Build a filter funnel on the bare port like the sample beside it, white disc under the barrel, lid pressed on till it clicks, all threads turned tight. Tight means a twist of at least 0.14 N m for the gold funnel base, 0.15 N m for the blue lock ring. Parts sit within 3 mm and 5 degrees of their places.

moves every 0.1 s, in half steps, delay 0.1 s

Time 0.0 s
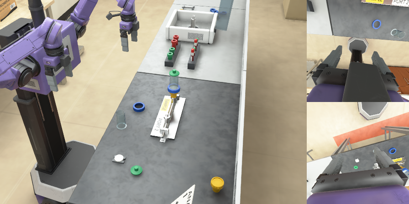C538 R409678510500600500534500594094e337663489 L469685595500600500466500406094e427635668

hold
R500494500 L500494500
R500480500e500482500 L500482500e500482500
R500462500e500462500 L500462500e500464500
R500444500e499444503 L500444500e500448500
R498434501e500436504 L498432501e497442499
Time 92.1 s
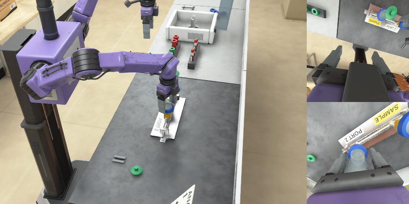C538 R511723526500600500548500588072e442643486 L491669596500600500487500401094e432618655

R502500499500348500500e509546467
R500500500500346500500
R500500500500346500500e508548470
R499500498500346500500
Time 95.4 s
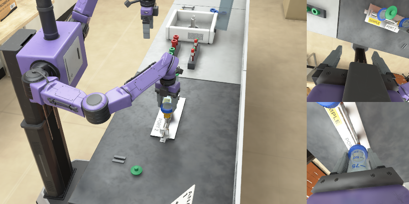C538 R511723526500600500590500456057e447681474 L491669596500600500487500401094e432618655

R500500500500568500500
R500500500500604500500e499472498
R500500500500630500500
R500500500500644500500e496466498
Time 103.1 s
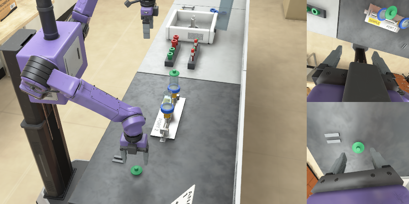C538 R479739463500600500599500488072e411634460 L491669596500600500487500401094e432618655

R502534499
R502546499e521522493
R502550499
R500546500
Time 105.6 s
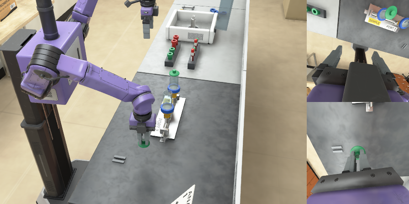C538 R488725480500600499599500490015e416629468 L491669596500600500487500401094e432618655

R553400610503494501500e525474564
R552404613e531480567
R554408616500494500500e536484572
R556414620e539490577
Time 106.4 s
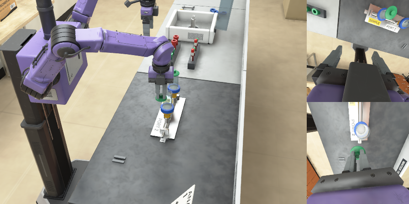C538 R506697515500600499600500494015e426623490 L491668596500600500487500401094e432618655

R531500567
R520512544
hold
R505508509500498500500
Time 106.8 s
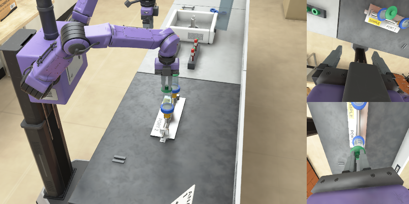C538 R510697526500600500600500496015e432626499 L491669596500600500487500401094e432618655

hold
hold
hold
R502502499
R501504497
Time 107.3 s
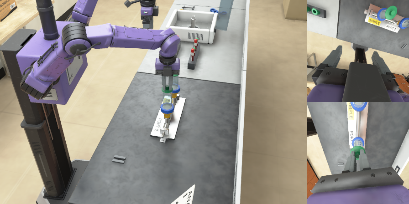C538 R511698526500600500600500496015e433626500 L491669596500600500487500401094e432618655

R501508497
R501510497
R500512500
R500512500
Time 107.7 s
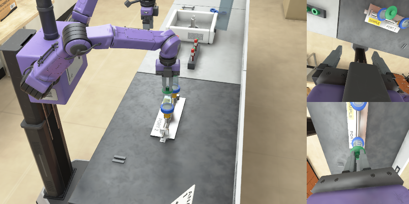C538 R511699526500600500600500496015e433627500 L491669596500600500487500401094e432618655

R500512500
hold
R500506500
hold
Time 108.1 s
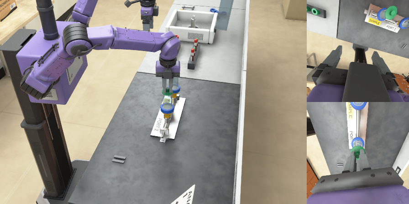C538 R511700526500600500600500496015e434627500 L491669596500600500487500401094e432618655

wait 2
R500502500
R500506500
R500512500
R500516500
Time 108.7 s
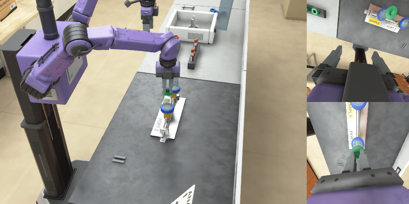C538 R511701526500600500600500496015e434627500 L491668596500600500487500401094e432618655

R500522500
R500526500
R500530500
R500530500
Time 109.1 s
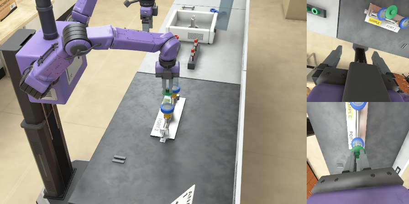C538 R511701526501600500600499496015e434627500 L490668596500600500487500401094e432618655

hold
R500528500
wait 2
R500520500e503506494
R500514500
R500508500
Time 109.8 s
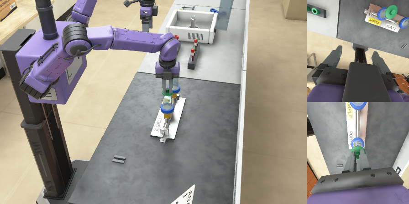C538 R511702526501600500600499496015e434628500 L490668596500600500487500401094e432618655

R500502500
R500498500
R500496500
hold
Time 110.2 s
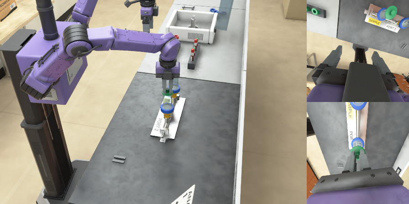C538 R511702526500600500600500496015e434628499 L491669596500600500487500401094e432619655

hold
hold
R500496500500500500540
R500496500500500500540
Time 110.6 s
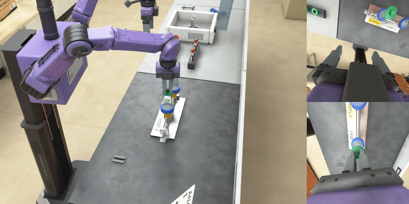C538 R511701526500600500600500496017e434628499 L491668595500600500487500401094e432619655

R498498501500500500527
hold
hold
hold
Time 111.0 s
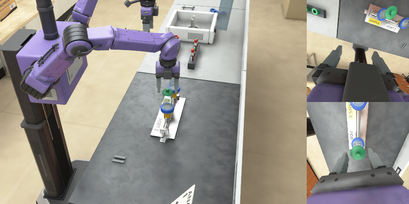C538 R511701526500600500600500496060e434627499 L491668596500600500487500401094e432618655

R499498498
R499486498
R499472498
R499456489
R498444476
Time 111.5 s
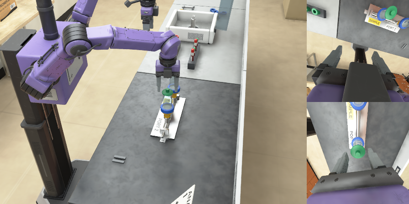C538 R511699526500600500600500496060e434627499 L491669596500600500487500401094e432618655

R493436447
R490434421e472486458
R488442410e472490451
R487452413
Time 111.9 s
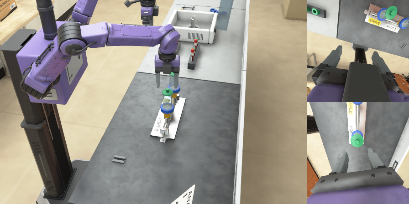C538 R510689518500600500600500496060e430625496 L491669596500600500487500401094e432618655

R491468431
R494480453
R497490474
hold
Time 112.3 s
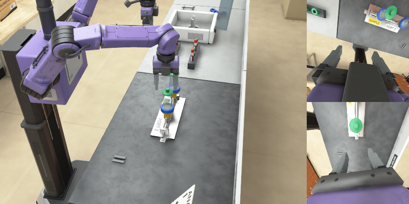C538 R509684507500600500600500496060e427624490 L491668595500600500487500401094e432619655

hold
R499500498
hold
hold
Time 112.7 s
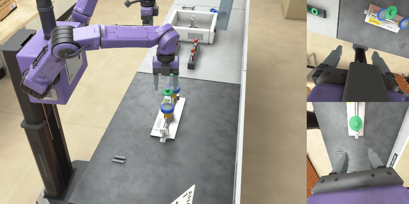C538 R509683506500600500600500496060e427624490 L491669595500600500487500401094e432618655

hold
hold
hold
hold
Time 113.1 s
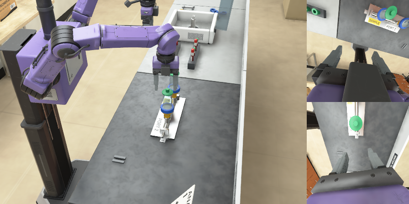C538 R509683506500600500600500496060e426624490 L491669596500600500487500401094e432618655

hold
hold
hold
hold
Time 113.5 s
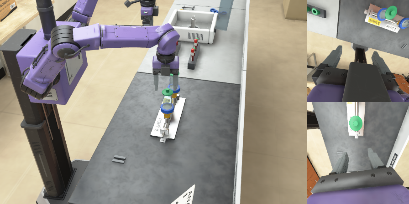C538 R509683506500600500600500496060e426624490 L491669596500600500487500401094e432618655

done
